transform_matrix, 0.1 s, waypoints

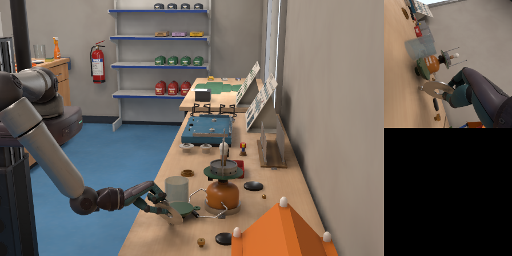R 502 -204 77, 81 5 -59, 39 70 59, 0, tips 16 40 123, 17 53 124, 7 45 63, -10 43 56, -22 42 51. Base. Camera 679 -1325 632, -9 96 -27, 100 9 0
matrix: -0.442 0.393 0.806 0.502 0.710 0.703 0.046 -0.204 -0.549 0.593 -0.590 0.077; gripper: 0.000; thumb: 0.016 0.040 0.123; index: 0.017 0.053 0.124; middle: 0.007 0.045 0.063; ring: -0.010 0.043 0.056; little: -0.022 0.042 0.051
base: 0.000 0.000 0.000

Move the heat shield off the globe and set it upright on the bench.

matrix: -0.352 0.434 0.829 0.500 0.779 0.627 0.002 -0.204 -0.519 0.647 -0.559 0.073; thumb: 0.016 0.047 0.121; index: 0.018 0.045 0.122; ring: -0.010 0.043 0.057; little: -0.021 0.042 0.052
